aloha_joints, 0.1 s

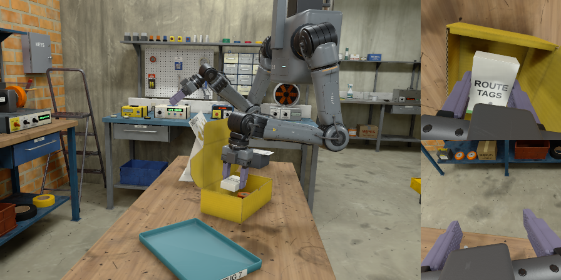R joints 8 22 -23 130 5 -84 27, 524 -181 338, 77 0 -64, 0 -100 0, 94. L joints -17 4 2 121 36 -103 15, 322 309 110, 5 -5 -100, 77 -63 8, 54. Torso joints 592. Base. Camera 551 1394 482, -13 -97 -20, -99 12 3
[-0.304, 0.071, 0.043, 2.113, 0.627, -1.798, 0.256, 0.58, 0.146, 0.381, -0.409, 2.267, 0.089, -1.464, 0.463, 1.00, 0.592, 0.000, 0.000, 0.000]

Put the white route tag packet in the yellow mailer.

[-0.281, 0.090, -0.011, 1.985, 0.615, -1.728, 0.313, 0.55, 0.143, 0.381, -0.406, 2.269, 0.089, -1.465, 0.461, 1.00, 0.592, 0.000, 0.000, 0.000]
